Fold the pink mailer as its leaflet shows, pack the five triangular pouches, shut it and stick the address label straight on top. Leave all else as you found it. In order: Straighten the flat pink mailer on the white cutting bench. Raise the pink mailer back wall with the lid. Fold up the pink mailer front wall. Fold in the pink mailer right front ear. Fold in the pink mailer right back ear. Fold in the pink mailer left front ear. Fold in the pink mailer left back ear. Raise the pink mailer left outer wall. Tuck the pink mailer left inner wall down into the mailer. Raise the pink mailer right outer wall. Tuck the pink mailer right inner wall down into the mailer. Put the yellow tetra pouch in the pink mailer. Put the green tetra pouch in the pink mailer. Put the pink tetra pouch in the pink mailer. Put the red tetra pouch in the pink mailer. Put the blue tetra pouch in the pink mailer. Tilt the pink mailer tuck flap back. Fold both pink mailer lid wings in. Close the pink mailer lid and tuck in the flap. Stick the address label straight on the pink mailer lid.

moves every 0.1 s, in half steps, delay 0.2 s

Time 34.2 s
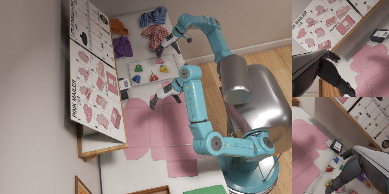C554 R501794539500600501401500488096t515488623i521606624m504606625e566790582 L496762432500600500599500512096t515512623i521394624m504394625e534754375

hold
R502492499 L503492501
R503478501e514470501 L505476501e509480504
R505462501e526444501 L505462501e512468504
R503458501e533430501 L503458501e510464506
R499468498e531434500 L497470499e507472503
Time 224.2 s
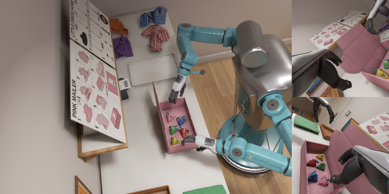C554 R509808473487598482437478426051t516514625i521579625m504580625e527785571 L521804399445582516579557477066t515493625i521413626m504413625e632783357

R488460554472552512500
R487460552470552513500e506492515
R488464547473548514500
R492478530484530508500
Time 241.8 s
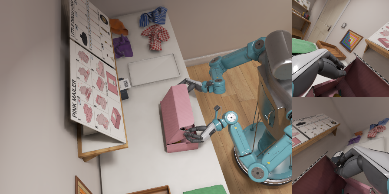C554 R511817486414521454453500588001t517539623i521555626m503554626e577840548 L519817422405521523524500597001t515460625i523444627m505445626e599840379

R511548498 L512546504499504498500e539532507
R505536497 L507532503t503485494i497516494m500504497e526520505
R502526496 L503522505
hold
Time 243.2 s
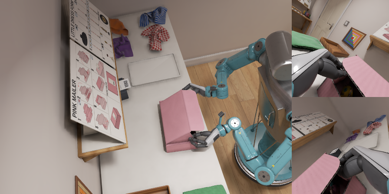C554 R515829487414519453453500588000t516538624i520554625m504553625e587847551 L523829422405520524524500597000t514461625i521446627m504447624e609847378

R495506496502494496500 L500502512499500498500t505485494m500502499 B500508494
R497506495
hold
Rt498511497
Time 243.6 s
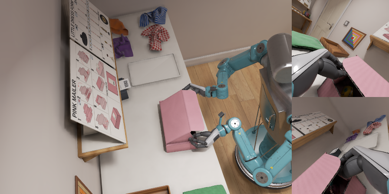C554 R515829487414520454453500588000t516538624i520554625m504553625e590846550 L523829422405520524524500597000t515461625i521446627m504447624e606848377

hold
hold
hold
R501510495502498496500t499508497i500493498m501497499 L494504506501508497500t504488497i499511496m500501500
R505514492t500503499i500498499m500499500 L491504505500514496500t501496499i500504499
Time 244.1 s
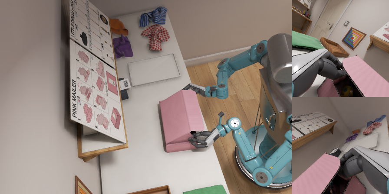C554 R515829487414520454453500588000t515538624i520554625m504553625e590846550 L523829422405520524524500597000t515461625i521446627m504447624e606848377

R503512493502498496500t500499500i500501500m500501500 L493504504498512497500t500501500i500499500m500499500
R503508498t500499500 L498500501499508498500
R512502504503496498500t500498500i500501500m500502500 L508496498t500501500i499499500m500498500
R521494511502496499500t500497500i500501500m500502500 L522492494t500501499i500497500m500497500
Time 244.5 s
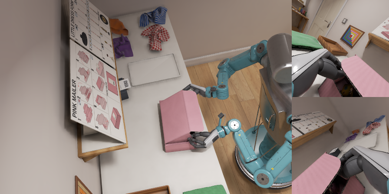C554 R516830487414521454453500588003t516537624i521556626m504554626e590847550 L522830422407521529530500596003t515463625i522444627m504446625e607848375

R532484518t500494500i500505499m500507499 L538484489t500505499i500490500m500494500
R535478528502496499500t500489500i500512499m500513499 L541478478499506498500t500510499i500484497m500488500
R509480550506478494500t500485500i500516499m500518499e516454593 L516478444493526492500t500514500i500482498m500484501
R476482573512456488500t500483500i500517500m500518500e527404650 L487482412489550486500t500516500i500484499m500482501
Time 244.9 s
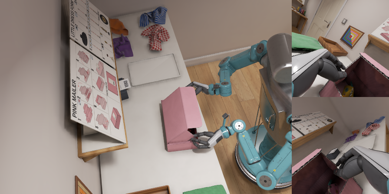C554 R521828490415522453451500587012t516533624i521560625m504559625e592847553 L528827420407522531532499595010t515466624i521441627m504441624e609848372

R459482583513444487500t500482500i500517501m500517501e543366665 L474482399489562481500t500514500i500488500m500485500
R459482583512444486500t500482500i500517501m500516501e553348643 L474480399488564479500m500492500
R459486569517448490500t500484500i500516500m501515500 L474452425480552482500i500497500
R461492544522452498500 L474412471463534485500
